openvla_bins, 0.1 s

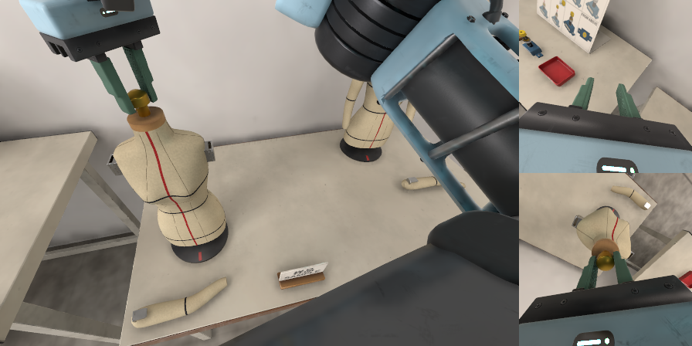R -180 -110 310, -1 66 75, -52 64 -56, 29. L -546 37 290, -59 -6 80, 71 -51 49, 42. Base. Head -22 48. Camera 602, 0 -67 -74

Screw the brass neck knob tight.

128 128 128 128 135 136 60 128 128 128 128 128 128 97 128 128 128 128 128
